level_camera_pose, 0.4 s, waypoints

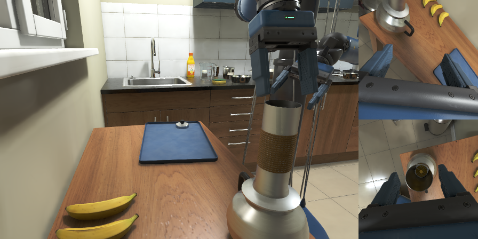R 179 64 374, 7 93 -37, -99 0 -17, 74. L 312 126 610, -67 59 -45, -69 -27 67, 94. Camera 387, 0 31 95, 100 0 0
R545516344507593463401500483074 L578531402433559455431473567094

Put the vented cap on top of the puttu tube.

R523517371507588454401500485060
